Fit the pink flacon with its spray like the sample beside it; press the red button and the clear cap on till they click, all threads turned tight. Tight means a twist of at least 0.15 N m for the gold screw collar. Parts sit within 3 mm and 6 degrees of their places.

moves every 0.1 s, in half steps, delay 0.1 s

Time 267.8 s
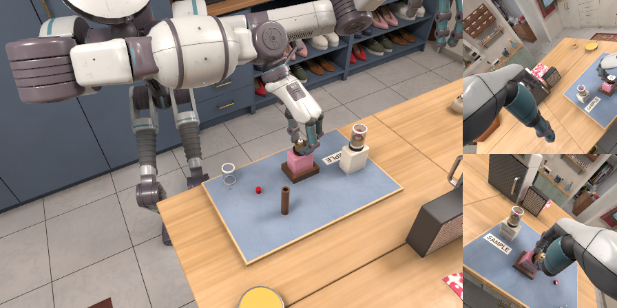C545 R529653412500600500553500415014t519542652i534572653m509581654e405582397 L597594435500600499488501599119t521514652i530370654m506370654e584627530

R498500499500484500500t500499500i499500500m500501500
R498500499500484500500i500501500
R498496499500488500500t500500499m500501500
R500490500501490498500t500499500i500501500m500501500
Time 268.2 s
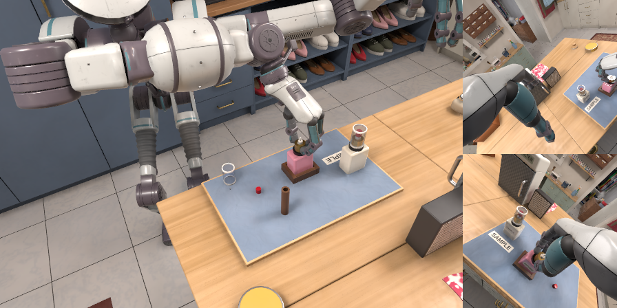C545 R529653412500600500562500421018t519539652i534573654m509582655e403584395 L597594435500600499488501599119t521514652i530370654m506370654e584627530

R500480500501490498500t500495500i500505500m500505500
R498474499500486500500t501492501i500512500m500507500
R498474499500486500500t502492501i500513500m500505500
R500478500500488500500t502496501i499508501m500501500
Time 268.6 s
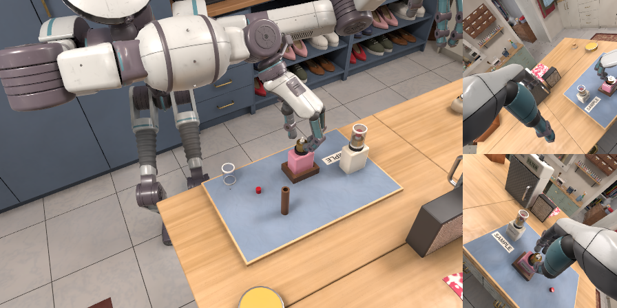C545 R529648411500600500568500427031t519533653i534581654m509588655e400584394 L597594435500600499488501599119t521514652i530370654m506370654e584627530

Ri499502500m500498499
Ri499499500m500497500
R500500500
Ri500499500
R500498500500498500500
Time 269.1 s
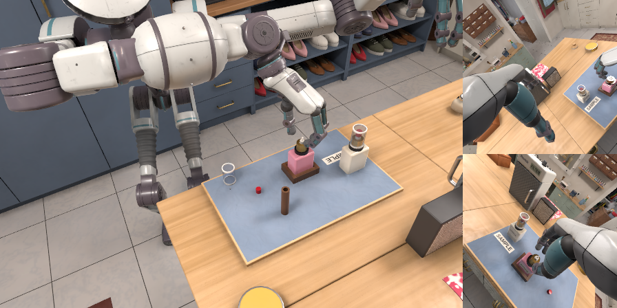C545 R529646412500600500571500430035t521531653i533586654m509586655e399583394 L597594435500600499488501599119t521514652i530370654m506370654e584627530

hold
R500504500500492500500t500502500i500498501m500498500
R498510499500480500500t501504499i500499500m500498499
R498516499501470498500t501511498i500496499m500495498
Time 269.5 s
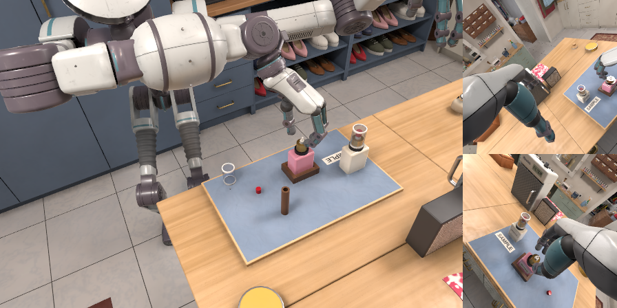C545 R529647412500600500576500435032t521532653i533584655m509584655e397585393 L597594435500600499488501599119t521514652i530370654m506370654e584627530

R498520499503466500500t500502500i500498500m500499500
R498522499502466501500t500498501i500500501
R498520499500466500500i500501501
R500516500501466498500
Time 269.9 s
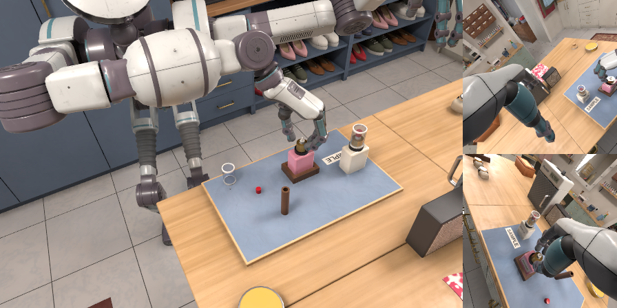C545 R529651411500600501588501453028t521535653i534583655m509583654e394591389 L597594435500600499488501599119t521514652i530370654m506370654e584627530

R500512500501466498500t500499500
R501506498501470498500
R501502498500476500500
R500500500500484500500
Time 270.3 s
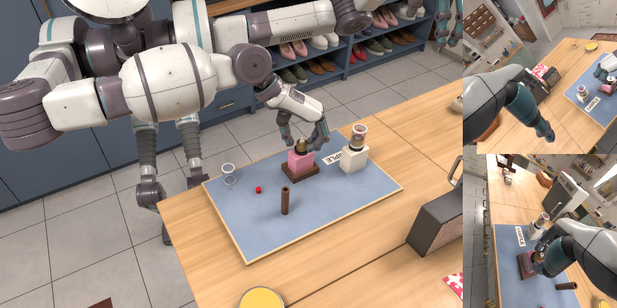C545 R529653411501600501597500475029t521533653i533583655m509583654e391598386 L597594435500600499488501599119t521514652i530370654m506370654e584627530

hold
hold
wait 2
R500500500500502500500t500503500i500497500m500498500
Rt500506500i500493500m500495500
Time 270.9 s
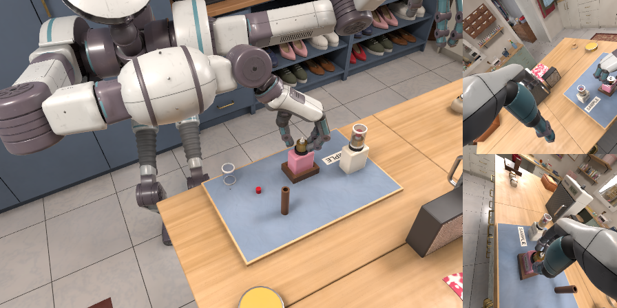C545 R529653411500600501598500480030t521533653i533583655m509583654e391600385 L597594435500600499488501599119t521514652i530370654m506370654e584627530

R500500500500504500500
R500500500500504500500t500505500i500497500m501500500
R499500502500504500500t500503499i500497499m500499499
R499502502502504501500t501513496i499492497m500493497
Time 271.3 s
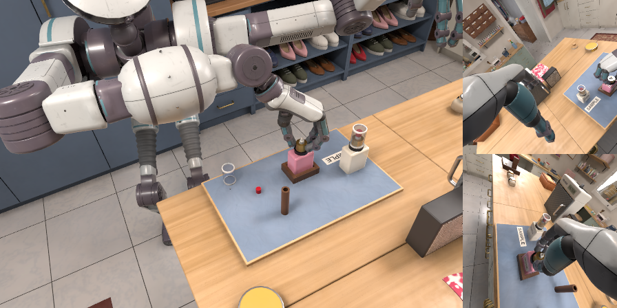C545 R529653411501600501597500477021t521538654i534578655m509580655e391600386 L597594435500600499488501599119t521514652i530370654m506370654e584627530

R500500500502504501500t502520493i498487496m499488496
R500500500500504500500
Rt502519493
Rm500490496
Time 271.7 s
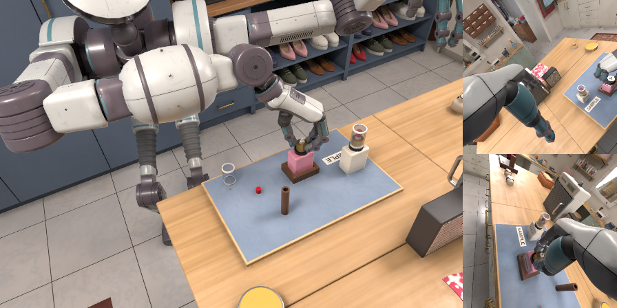C545 R529653411500600502597500474016t522541653i534576655m508579654e391599386 L597594435500600499488501599119t521514652i530370654m506370654e584627530

Rt502519494
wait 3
R499498502
R499496502
hold
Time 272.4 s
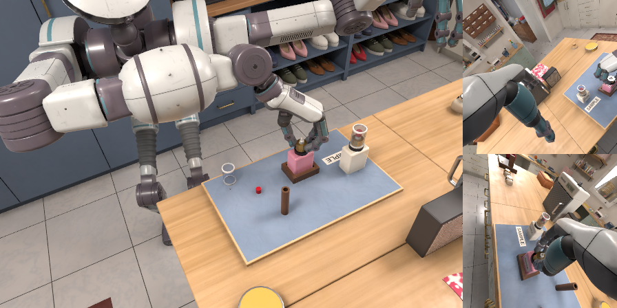C545 R529653411500600501597500474016t522541653i534576655m509579654e391599386 L597594435500600499488501599119t521514652i530370654m506370654e584627530

hold
R500498500500512500500t502523492i498487496m500488496
R500498500500524500500t503526491i498486495m499487495
R499498502500528500500t503527490m499486494
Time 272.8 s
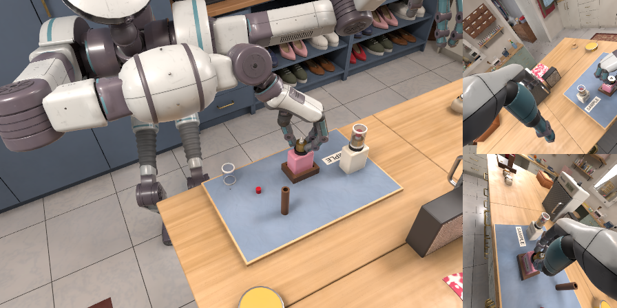C545 R529653411500600502596500471016t521541653i534576655m509579654e392598386 L597594435500600500488501599119t521514652i530370654m506370654e584627530

R499496502499528502500t504526490
R499498502499530502500t505525491
R499498502500530500500
R499498502500528500500t507524492i497489497m500487495
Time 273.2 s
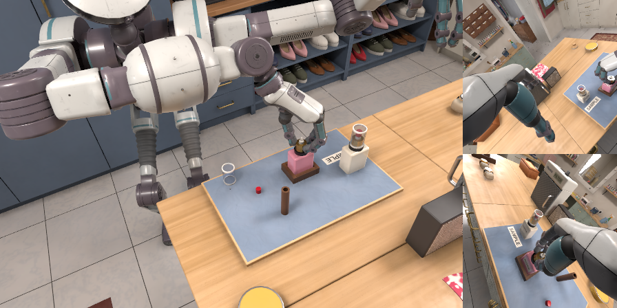C545 R529653411500600501588500452015t518541652i534574654m508579654e394593388 L597594435500600499488501599119t521514652i530370654m506370654e584627530

R500498500499526502500
R500498500499518502500t510522493i497491497
Rt510521493
R498500499500498500500i498492497m499487495
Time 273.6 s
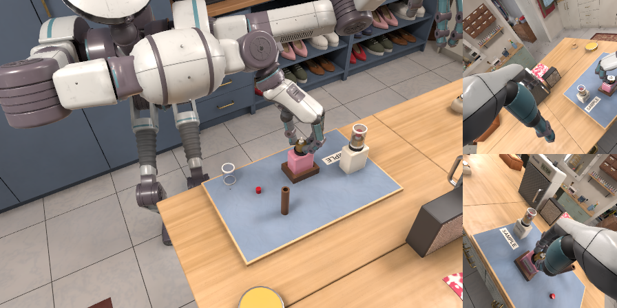C545 R529653412501600501578500438015t517541652i534573654m509580655e397590391 L597594435500600499488501599119t521514652i530370654m506370654e584627530

Rt511521494
hold
hold
R500500500
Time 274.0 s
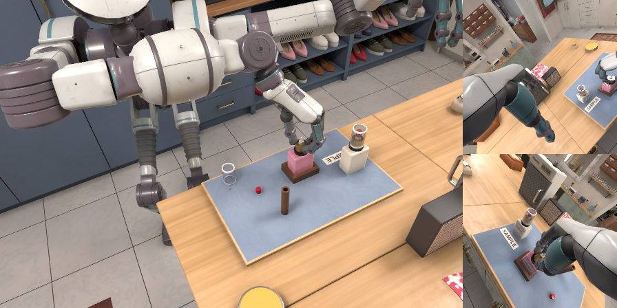C545 R529653412501600501579500439015t519541653i534574654m509580655e397590390 L597594435500600499488501599119t521514652i530370654m506370654e584627530

R500500500500498500500t506513496i499495498m500492497
R498500499500492500500t501502500i500499500m500499500
R498500499500488500500t499500500i500501500m500501500
R498500499500486500500t499499500
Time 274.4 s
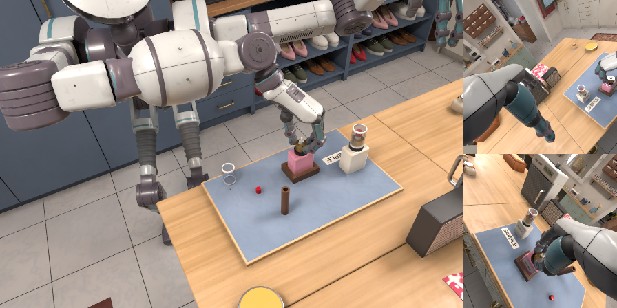C545 R529653412501600501582500442017t519540653i535575655m509580655e396591390 L597594435500600499488501599119t521514652i530370654m506370654e584627530

R500498500500486500500i499501500m500501500
R500494500500488500500t500499500
R498488499502490501500t500496500i500504500m500504500
R498478499502488501500t502491499i500510499m500508499
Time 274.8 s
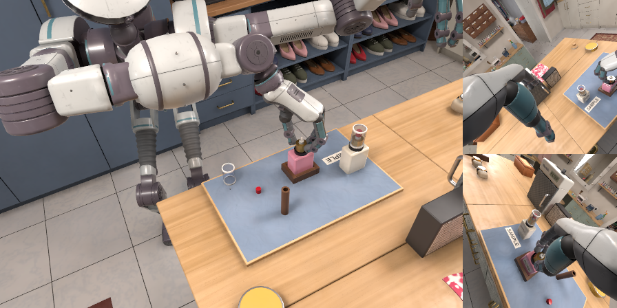C545 R529652412501600501587500450021t518538653i534576655m509582655e395592389 L597594435500600499488501599119t521514652i530370654m506370654e584627530

R498474499500486500500t502491500i500511499m500507499
R500476500500486500500t502495500m500502499
R500482500500490500500i500502500m500498500
R501490498500494500500t501500500i500498500m500497500
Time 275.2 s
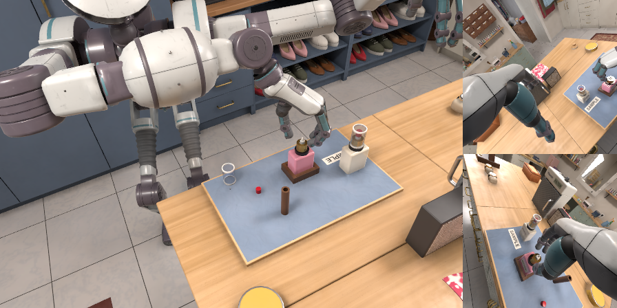C545 R529647412500600501591500459037t520530653i534587654m509588654e393593388 L597594435500600499488501599119t521514652i530370654m506370654e584627530

Ri500498501
Rm500499500
hold
Ri500501500m500499500
Rt500492502i498510502m499492496
Rt500477503i496526503m498478478
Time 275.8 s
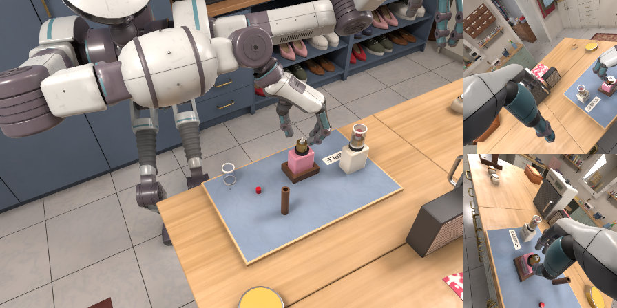C545 R529646411500600501592500460035t521530653i534586655m509586654e393593388 L597594435500600499488501599119t521514652i530370654m506370654e584627530

Rt500465501i494532501m499469454
Rt501466498i491532496m501477451
Rt501476496i493520495m501492463
Ri494511496m501500483
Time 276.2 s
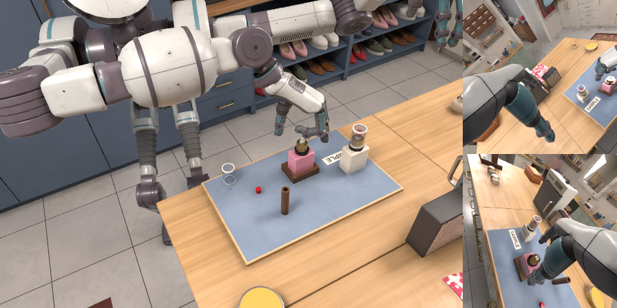C545 R529646411500600501592500460068t521498655i528619657m508555612e393593388 L597594435500600499488501599119t521514652i530370654m506370654e584627530

Rm500501492
hold
hold
R497488498500508500500t500502501i499491502
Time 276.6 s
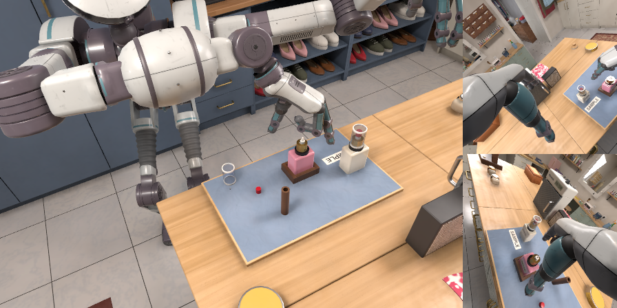C545 R529646411500600501592500460085t522486652i522630653m508555593e393593388 L597594435500600499488501599119t521514652i530370654m506370654e584627530

R492478497500516500500t500505501i500488502
R480480490500524500500t500508501i500486501
R467490483500530500500t500510501i500488500
R464500478498534499500t500512501i500489500
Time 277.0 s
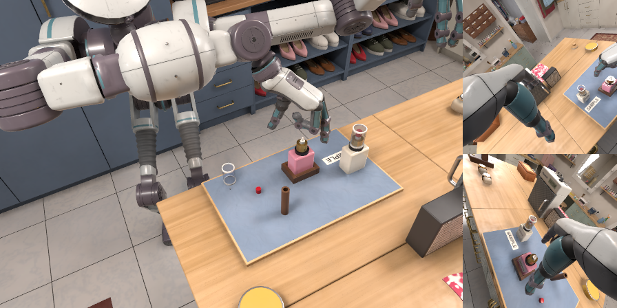C545 R527643410500600501587500451076t522490653i522618655m508555593e392589389 L597594435500600499488501599119t521514652i530370654m506370654e584627530

R464510481498536499500i500489499
R467516483498536499500i500489493
R472516484498534499500t499501498i501489487e496476509
R473518485499534502500t499504499i502490483
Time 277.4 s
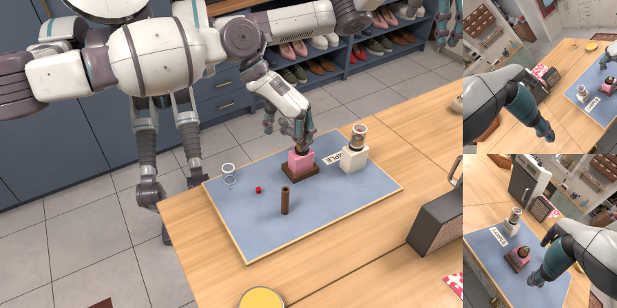C545 R519644406502600501572499430056t522503654i522603653m508555593e388584390 L597594435500600499488501599119t521514652i530370654m506370654e584627530

R473518485499536502500t500508499i503491487
R475518487497536500500t500509498i502491493e508508499
R475518487497534500500t501510493i502491498e512528491
R477520488499534502500t502511485i501495500e515524493
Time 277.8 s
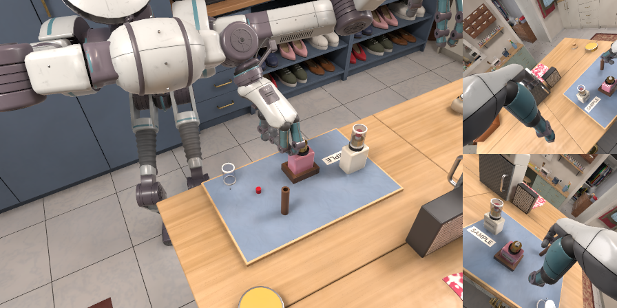C545 R514648403502600499551498414042t521510653i525590635m508555593e388582391 L597594435500600499488501599119t521514652i530370654m506370654e584627530

R478520486499536502500t502512482i500495500e518504503
R478522489499536502500t501511486i500496500
R479522492496534502500t500510493
R480524490496534502500t500509498
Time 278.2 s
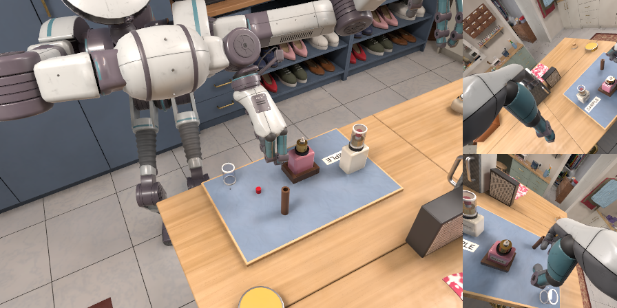C545 R509652400502600498528498404024t524524635i526583635m508555593e390585390 L597594435500600500488501599119t521514652i530370654m506370654e584627530

R481526489499536502500t501507500
R483528490499536502500t501503500
R483528493499534502500t501502500
R483530493498534503500
